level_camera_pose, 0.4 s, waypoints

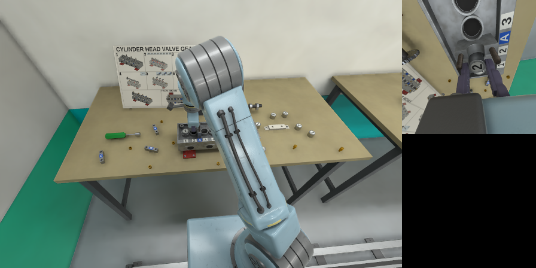R -34 553 527, 0 100 0, 7 0 -100, 27. Base. Camera 672, 0 76 64, 100 0 0
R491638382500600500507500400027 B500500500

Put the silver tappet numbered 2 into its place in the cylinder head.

R491640381500600500507500400018
